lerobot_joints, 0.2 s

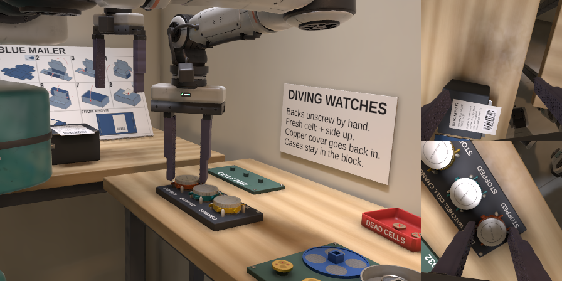R joints 90 26 -99 102 -92 81 47, 426 -78 42, 0 0 -100, -49 87 0, 51. L joints 100 40 -90 83 97 -97 44, 526 234 180, 0 0 -100, 0 -100 0, 128. Torso joints 349. Base. Camera -191 -619 277, 77 61 -20, 62 -78 3
{"right_j1.pos": 89.8, "right_j2.pos": 26.4, "right_j3.pos": -99.3, "right_j4.pos": 102.5, "right_j5.pos": -92.2, "right_j6.pos": 80.8, "right_j7.pos": 47.2, "right_grip.pos": 40, "left_j1.pos": 100.3, "left_j2.pos": 39.7, "left_j3.pos": -90.1, "left_j4.pos": 82.7, "left_j5.pos": 97.1, "left_j6.pos": -97.4, "left_j7.pos": 43.6, "left_grip.pos": 100, "t1.pos": 348.7, "forward.pos": 0.0, "left.pos": 0.0, "turn_left.pos": 0.0}

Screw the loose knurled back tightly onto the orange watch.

{"right_j1.pos": 89.8, "right_j2.pos": 26.4, "right_j3.pos": -99.2, "right_j4.pos": 102.5, "right_j5.pos": -92.2, "right_j6.pos": 80.9, "right_j7.pos": 21.7, "right_grip.pos": 40, "left_j1.pos": 100.3, "left_j2.pos": 39.8, "left_j3.pos": -90.1, "left_j4.pos": 82.8, "left_j5.pos": 97.1, "left_j6.pos": -97.4, "left_j7.pos": 43.5, "left_grip.pos": 100, "t1.pos": 348.6, "forward.pos": -0.2, "left.pos": 0.0, "turn_left.pos": 0.0}
